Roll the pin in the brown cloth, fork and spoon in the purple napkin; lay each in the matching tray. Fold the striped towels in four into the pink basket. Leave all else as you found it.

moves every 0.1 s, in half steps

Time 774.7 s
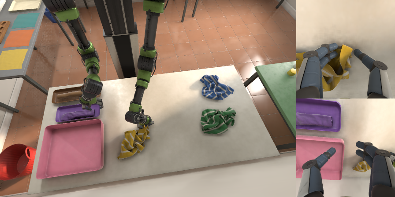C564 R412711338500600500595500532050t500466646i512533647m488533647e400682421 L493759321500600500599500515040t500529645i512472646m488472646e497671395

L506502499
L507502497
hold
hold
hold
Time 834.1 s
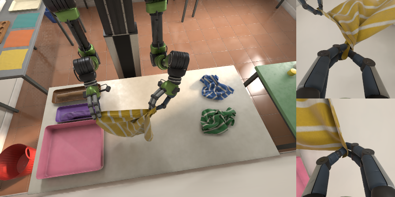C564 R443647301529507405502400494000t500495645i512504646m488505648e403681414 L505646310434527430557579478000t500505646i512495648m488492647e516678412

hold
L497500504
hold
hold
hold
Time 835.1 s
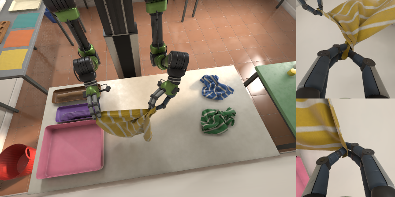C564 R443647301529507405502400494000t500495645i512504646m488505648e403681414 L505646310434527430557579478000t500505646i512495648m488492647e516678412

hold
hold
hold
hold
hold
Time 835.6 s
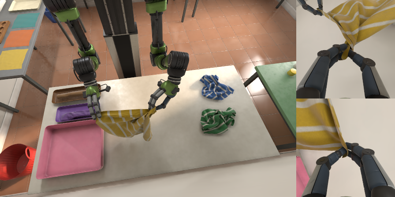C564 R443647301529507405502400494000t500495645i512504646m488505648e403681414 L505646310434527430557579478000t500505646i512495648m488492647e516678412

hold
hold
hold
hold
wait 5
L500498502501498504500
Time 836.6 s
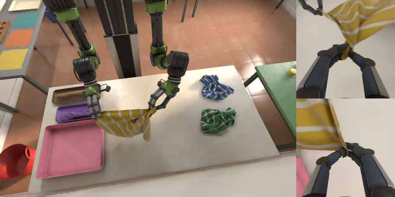C564 R443647301529507405502400494000t500495645i512504646m488505648e403681414 L505646310434527430557579478000t500505646i512495648m488492647e516678412

L500498502503496510500
L500498502505492519500
L501500504506490525500
L501500504506488529500
L501500504508488531500
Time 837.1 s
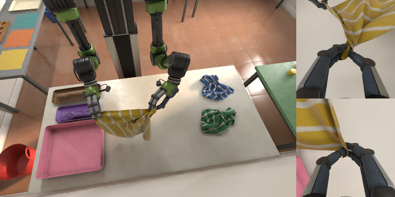C564 R443647301529507405502400494000t500495645i512504646m488505648e403681414 L505646310435520426545588484000t500505646i512495648m488492647e516678414

L499500504507488533500
L499500504509488536500
L499500504509488536500
L502500502509488534500
L502500502509490534500
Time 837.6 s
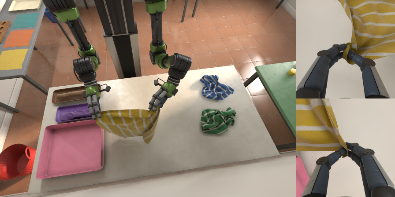C564 R443647301529507405502400494000t500495645i512504646m488505648e403681414 L506646310439509422522597494000t500505646i512495648m488492647e515679418

L501502504511490534500
L501500504511490534500
L499500504511490534500
L499500504511490534500
L499500504513490532500
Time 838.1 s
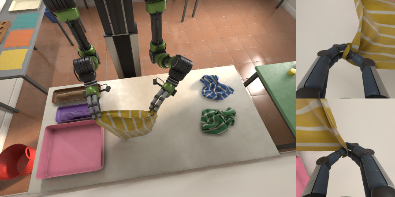C564 R443647301529507405502400494000t500495645i512504646m488505648e403681414 L506647310443501418498600503000t500505646i512495648m488492647e515680420

L499500504513490532500
L499500504513490532500
L499500504513492534500
L501498504513492534500
L502498502515492533500
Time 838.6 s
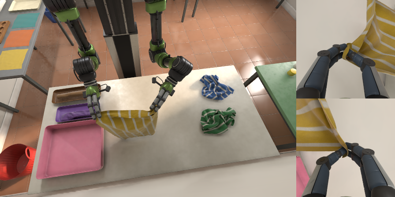C564 R443647301529507405502400494000t500495645i512504646m488505648e403681414 L506647310449497414473596512000t500505646i512495648m488492647e514680423

L502498502515492533500
L499500504515492533500
L499500504515494533500
L499498504515494533500
L499498504515494533500
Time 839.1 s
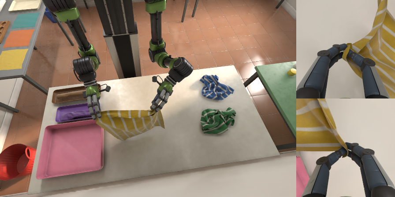C564 R443647301529507405502400494000t500495645i512504646m488505648e403681414 L507647310455496411450584521000t500505646i512495648m488492647e514680424

L499498504516494531500
L499498504518496531500
L500498502518496531500
L502498502518496531500
L502498502518496531500
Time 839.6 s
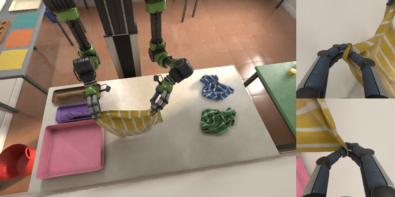C564 R443647301529507405502400494000t500495645i512504646m488505648e403681414 L507647310459497409434569528000t500505645i512495648m488492647e514681425

L501498504518496531500
L499498504518496531500
L499498504516498529500
L500498502515498522500
L500498502510500516500
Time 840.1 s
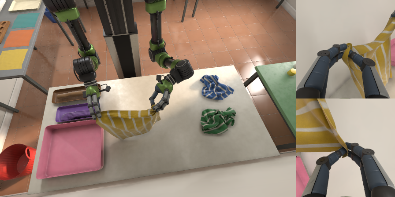C564 R443647301529507405502400494000t500495645i512504646m488505648e403681414 L507647310461501408420549534000t500505645i512495648m488492647e514681425

L500498502507500509500
hold
hold
hold
hold
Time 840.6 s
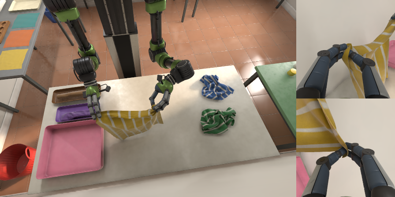C564 R443647301529507405502400494000t500495645i512504646m488505648e403681414 L508647310461502408418545536000t500505645i512495648m488492647e514680425

hold
hold
hold
hold
hold
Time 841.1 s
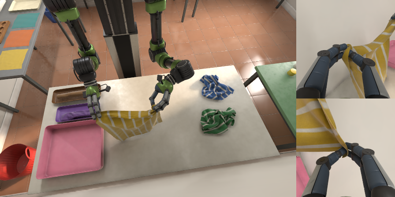C564 R443647301529507405502400494000t500495645i512504646m488505648e403681414 L508647310461502408418545536000t500505645i512495648m488492647e514680425

hold
hold
hold
hold
hold
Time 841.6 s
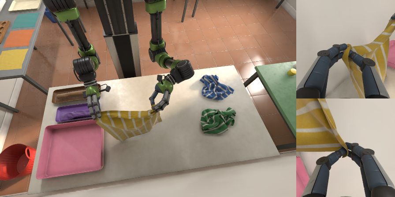C564 R443647301529507405502400494000t500495645i512504646m488505648e403681414 L508647310461502408418545536000t500505645i512495648m488492647e514680425

hold
hold
hold
hold
hold
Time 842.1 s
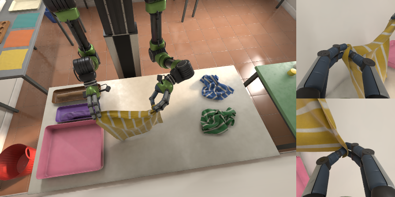C564 R443647301529507405502400494000t500495645i512504646m488505648e403681414 L508647310461502408418545536000t500505645i512495648m488492647e514680425

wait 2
L502498502
L506498503
L510498503
L509500505
L509500505
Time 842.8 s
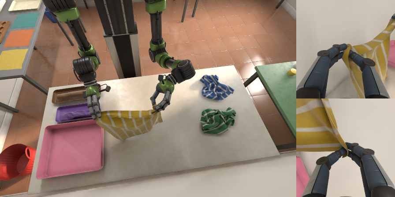C564 R443647301529507405502400494000t500495645i512504646m488505648e403681414 L509647311461502408418545536000t500505645i512495648m488492647e515680424

L509498505
L510498503
L510498503
L510498503
L511498506
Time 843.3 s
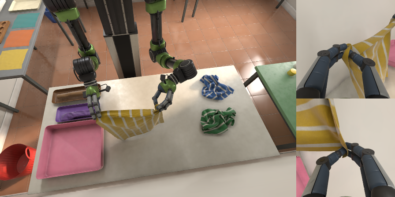C564 R443647301529507405502400494000t500495645i512504646m488505648e403681414 L511647311461502408418545536000t500505645i512495648m488492647e515680424

L511498506
L512498504
L510498503
L510498503
L510500503
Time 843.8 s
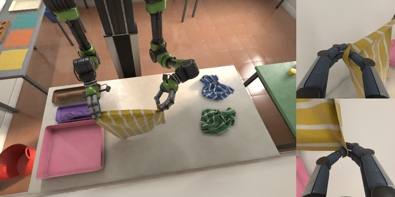C564 R443647301529507405502400494000t500495645i512504646m488505648e403681414 L514647311461502408418545536000t500505645i512495648m488492647e516680424

L510500503
L509498505
L511498506
L511498506
L512498504
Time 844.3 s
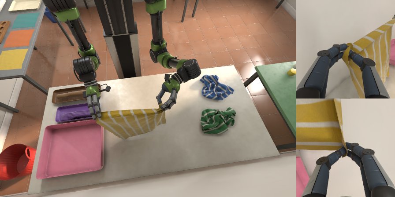C564 R443647301529507405502400494000t500495645i512504647m488505648e403681414 L516647312461502408418545536000t500505646i512495648m488492647e517680423

hold
L496498501
hold
hold
hold
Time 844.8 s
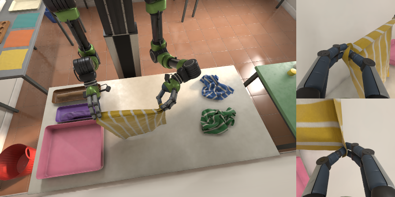C564 R443647301529507405502400494000t500495645i512504647m488505648e403681414 L516647312461502408418545536000t500505646i512495648m488492647e517680423

hold
hold
hold
hold
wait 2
R501498490 L501502490
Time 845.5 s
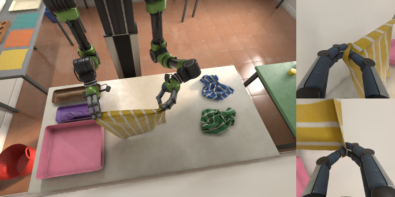C564 R443647301529507405502400494000t500495645i512504647m488505648e403681414 L516647312461502408418545536000t500505646i512495648m488492647e517680423

R505498479 L503508476502500502500
R508500459 L506518458504500503500
R512502447 L508526447506498503500
R512504445 L508536447506498501500
R509506453 L507540453506498501500
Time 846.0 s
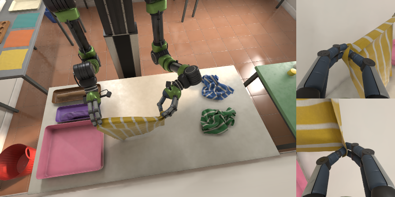C564 R445647294529507405502400494000t500495645i512504647m488505648e405680407 L517650304461503408418543536000t500505646i512495648m488492647e519679418

R507508469 L503546468508500503500
R502514484502500500500 L501548482510500503500
R500530500504500501500 L500554498510498503500
R497548510506500503500 L499560510512498504500
R495560520508500503500 L497562520512498504500
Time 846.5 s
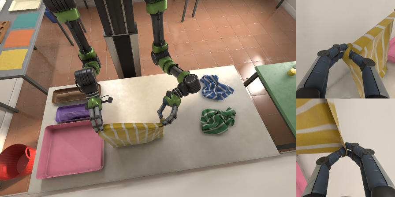C564 R446652288529509405502400492000t500495645i512504647m488505648e406680406 L518662299461509408416539539000t500505646i512495648m488492647e519679417

R494564525508500503500 L496562526512498504500
R494560529508500501500 L496556530510500503500
R493556535508500501500 L493554535508500503500
R492550541 L492550541506500501500
R491546545504500503500 L491548545506500501500
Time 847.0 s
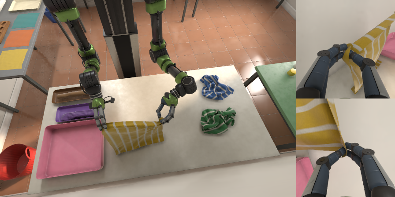C564 R445665294529514405504401486000t500495645i512504647m488505648e402681415 L517675305462514409415534541000t500505646i512495648m488492647e516680424

R491544551504500503500 L493544551
R490544555504500503500 L492544553504500501500
R492544557504500501500 L492544557504498501500
R491544559504500501500 L489542559
R489542559506500501500 L489542559504500499500
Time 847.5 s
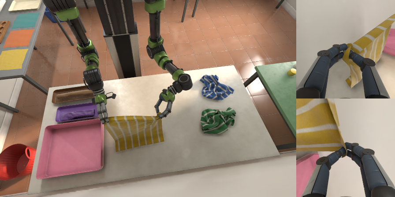C564 R444674304529517406505401484000t500495645i512504647m488505648e397681428 L515683315462516409415532541000t500505646i512495648m488492647e511682435

R489542559506500503500 L489542559504500499500
R490542557506498503500 L492542557504500501500
R490544555506498503500 L492544557504500501500
R490544553506500501500 L490544555506500501500
R490546553506500501500 L490546553
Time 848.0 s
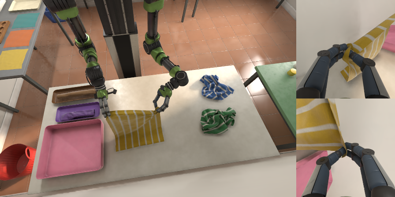C564 R442684317529522407507402479000t500495645i512504647m488505648e391680440 L513694328462519410415531542000t500505645i512495648m488492647e505681445

R492544553508500499500 L491546551506498501500
R490546553508500501500 L493546551
R491544551508500501500 L493546551506500501500
R491544551508500501500 L493544551
R493544551508500499500 L491544551506500501500
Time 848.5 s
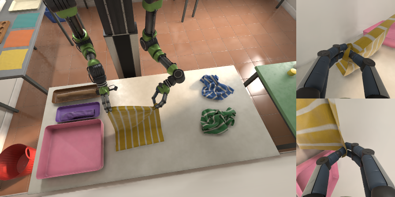C564 R440694328529527408507404474000t500495645i512504647m488505648e385677449 L511704338462522410415529543000t500505645i512495648m488492647e499680452

R493546551508502499500 L491546551
R493546551508502499500 L493546551506500501500
R491544551510502499500 L493546551
R491542549510500499500 L493542549504498501500
R493540547508500499500 L491540547504498501500
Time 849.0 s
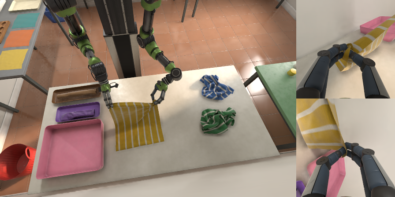C564 R439704338528533410506406467000t500495645i512504647m488505648e378673456 L510714349462525411414527544000t500505645i512495648m488492647e493678457

R495534538506500499500 L495534538504498501500
R496526530 L496526530
R495514518504500501500 L498514516
R499506508 L499506508
hold
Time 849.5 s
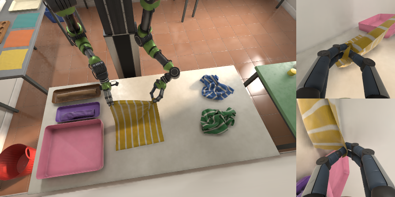C564 R438709344528536411506407464000t500495645i512504647m488505648e375671458 L509719354463526411414526544000t500505645i512495648m488492647e490677459

hold
hold
hold
hold
hold
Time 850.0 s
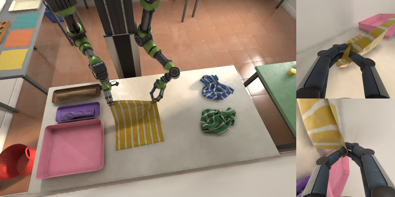C564 R438709344528536411506407464000t500495645i512504647m488505648e375671458 L509719354463526411414526544000t500505645i512495648m488492647e490677459

L502500500
hold
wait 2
R501500494 L503500494504500501500
R503500482502502498500 L504500486506500503500
R503500466504502499500 L504502472511498506500
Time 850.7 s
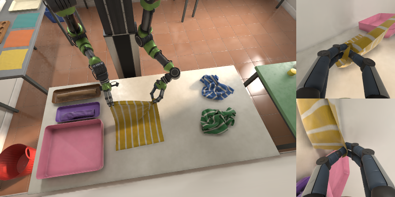C564 R438709342527537411505407463000t500495645i512504647m488505648e376672458 L509719353463528412414524544000t500505645i512495648m488492647e491678459

R505502454508502499500 L505504462513496508500
R508504447508502499500 L508506457517494511500
R508508443510502499500 L507508454519494511500
R507508440510502499500 L507510453519494511500
R506510442510500499500 L507512454519494509500
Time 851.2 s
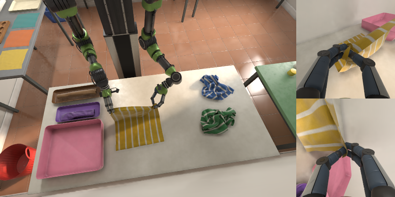C564 R440711331526542413504410457000t500495645i512504647m488505648e385677449 L510721344464536414411512543000t500505645i512495648m488492647e498680454

R506510444510500499500 L506512456519494509500
R506512446510502499500 L506512456519494507500
R506516446510502499500 L506514458519494507500
R506520446510502499500 L506518458519494507500
R506524448512502500500 L506522460519494507500
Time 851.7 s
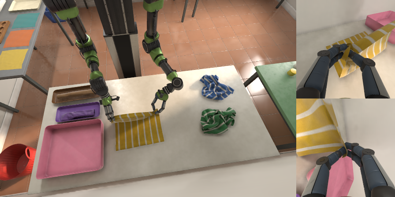C564 R441715319526548416504413451000t500495645i512504647m488505648e393680437 L512725334465546418408501540000t500505645i512495648m488492647e504681446

R506528448514502500500 L504524460519494507500
R505532450514502500500 L503526462520494505500
R505534452514502502500 L503526462521494505500
R505536454514502502500 L503528464521492505500
R505538454514502502500 L503530466521492505500
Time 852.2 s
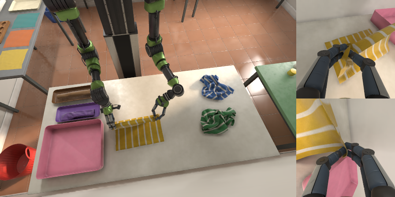C564 R442721309524556421503418443000t500496645i512505647m488505648e399682424 L512730326466555424407492536000t500505645i512495648m488492647e509682437

R505538454514502502500 L503530466521492505500
R504538456514500502500 L503530464521492505500
R504538456514500504500 L503530466521492505500
R504540458514500504500 L505530466521490505500t500484492
R504540460514500504500 L503530466521488505500
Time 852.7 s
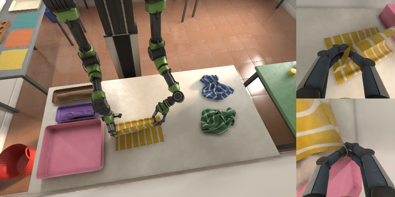C564 R444731298522565427505425434000t500496645i512505647m488505648e404681410 L513738318468567432405483527000t500505645i512495648m488492647e513681428

R503542462514500504500 L503530468521488505500
R503542462514500504500 L503532468522488503500
R503544462514500504500 L503532468522488503500
R503542464514500504500 L502534470522488503500
R503542468514500504500 L502532472520488503500
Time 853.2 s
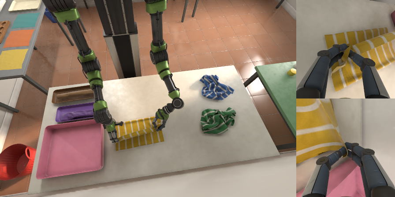C564 R445741290520573434507432427000t500496645i512505647m488505648e408678397 L514745311472576441404476515000t500505645i512495648m488492647e516679418

R502534474512500504500 L503526478518490501500
R501524482510500503500 L502518486512492500500
R499512490 L499508494508496501500
hold
L500498500
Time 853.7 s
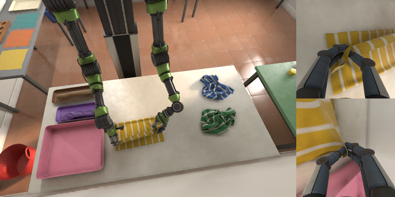C564 R445745287519576438508436424000t500496645i512505647m488505648e410675389 L514749308473580446404474510000t500505645i512495648m488492647e518678413

hold
hold
R498502500502500500500 L500502500502498498500
R499506496504500501500 L501504496504498499500
R497512493 L499508492506496501500
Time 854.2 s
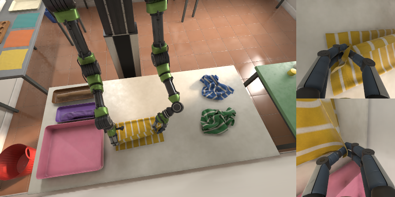C564 R445746287519577439508437423000t500496645i512505647m488505648e410674388 L514749308474580447404475509000t500505645i512495648m488492647e518678412

R497516490 L498510488508494501500
R498520488502500500500 L498512484508492499500
R496522487504500501500 L498514484510492499500
R496524487504500503500 L498516486510492499500
R496524487504500503500 L496516485510492499500
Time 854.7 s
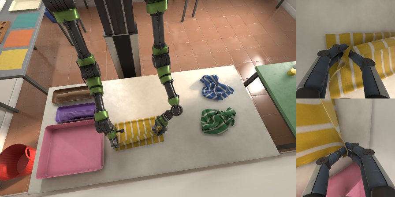C564 R444751284518579441509439421000t500496645i512505647m488505648e411672383 L514753304477584451403474501000t500505645i512495648m488492647e519676407

R498524488504500503500 L496516485512492498500
R498522486506500501500 L496516487512492498500
R498522488508500501500 L498516488512492498500
R497520490508500501500 L495516491512494498500
R497516493506500503500 L497514492510496497500
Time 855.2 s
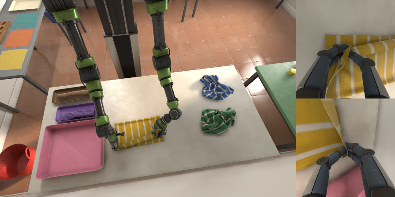C564 R444756281517581445509443419000t500496645i512505647m488505648e413667375 L513757301480588458403475494000t500505645i512495648m488492647e520673401

R497512495506500503500 L497510495508496497500
hold
hold
L500498502502500500500
hold
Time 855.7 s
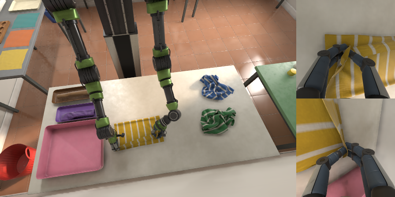C564 R444758280516583446510444418000t500496645i512505647m488505648e414665371 L513758301481590461403476492000t500505645i512495648m488492647e520672399

hold
hold
hold
L502498502501500496500t500486493i500514493m500511495
L504496503501500492500t500493496i500507496m500507497
L504496503501498490500t500507499i500493498m500495499
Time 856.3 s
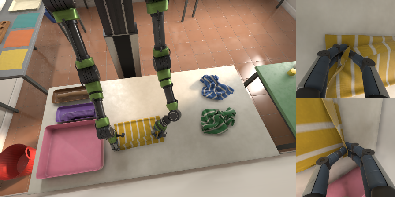C564 R444758280516583446510444417000t500496645i512505647m488505648e414665371 L514758301483590461403478492000t500505645i512495648m488492647e520672399

L506496503502498488500t500504500i500496499m500499500
L506496503504498488500t500514500i500487499m500490500
L508496503504500488500t500507501i500494500m500495501
L508496503504498488500t500512500i500488500m500489500
L508496503503498490500t500503500i500496500m500496500
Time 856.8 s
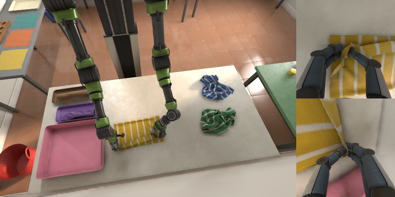C564 R444758280516583446510444417000t500496645i512505647m488505648e414665371 L515758301491592463401486490015t500517645i512485646m488485647e518673400

R500498502 L510494503505498491500t500510500i500489500m500489500
L510488501507498491500t500503500i500496500m500496500
L510476501507498491500t500508500i500492500m500492500
L510466499507498491500t500503500i500496500m500496500
L508460499t500505500i500495500m500495500
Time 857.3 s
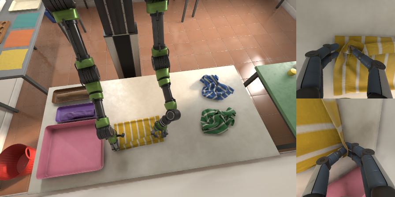C564 R444758280516583446510444417000t500496645i512505647m488505648e415665371 L518755301497594467401493489033t500525645i512476646m488476647e518674401

L504458501505500497500
L502458502504500499500
L500458502
L500458502
L500460500502500500500
